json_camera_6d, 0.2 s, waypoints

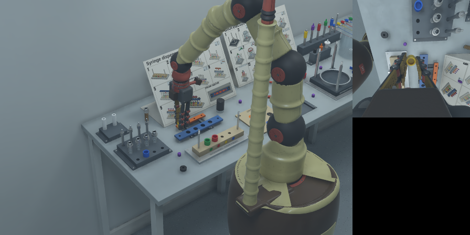R 18 18 2192, 0 81 59, -59 -48 65, 24. Base. Camera 1460, -1 -81 -59
{"arm": {"position": [0.018, 0.018, 2.192], "rotation": [-0.805, 0.350, -0.480, -0.594, -0.478, 0.647], "gripper": 0.024}, "base": [0.000, 0.000, 0.000]}

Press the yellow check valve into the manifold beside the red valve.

{"arm": {"position": [0.072, 0.004, 2.198], "rotation": [-0.806, 0.358, -0.472, -0.592, -0.471, 0.654], "gripper": 0.000}, "base": [0.000, 0.000, 0.000]}
